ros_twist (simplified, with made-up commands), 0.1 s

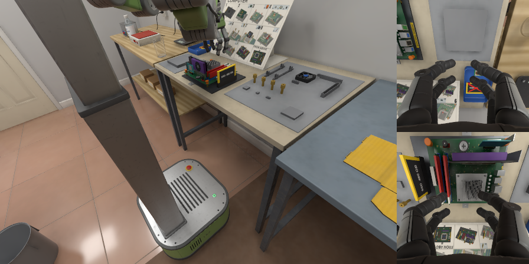R 418 114 918, 0 0 -100, 2 100 0, 57, tips 18 -36 146, 18 36 146, -18 36 146, -18 -35 146. L 460 398 952, 0 0 -100, 4 100 0, 28, tips 18 22 146, 18 -22 147, -18 -23 147, -18 22 146. Base. Camera -132 -549 1193, 37 65 -66, 80 -59 -13

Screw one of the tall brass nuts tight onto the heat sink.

right_twist: {linear: {x: 0.032, y: -0.121, z: -0.001}, angular: {x: -0.04, y: 0.01, z: 0.30}}
right_gripper: {position: 0.047}
right_thumb: {thumb_x: 0.000, thumb_y: 0.058, thumb_z: -0.004}
right_index: {index_x: 0.000, index_y: -0.072, index_z: -0.009}
right_middle: {middle_x: 0.000, middle_y: -0.072, middle_z: -0.008}
right_ring: {ring_x: 0.000, ring_y: 0.070, ring_z: -0.008}
left_twist: {linear: {x: 0.000, y: 0.000, z: 0.000}, angular: {x: 0.00, y: 0.00, z: 0.00}}
left_gripper: {position: 0.028}
left_thumb: {thumb_x: 0.000, thumb_y: 0.000, thumb_z: 0.000}
left_index: {index_x: 0.000, index_y: 0.000, index_z: 0.000}
left_middle: {middle_x: 0.000, middle_y: 0.000, middle_z: 0.000}
left_ring: {ring_x: 0.000, ring_y: 0.000, ring_z: 0.000}
cmd_vel: {linear: {x: 0.000, y: 0.000}, angular: {z: 0.00}}
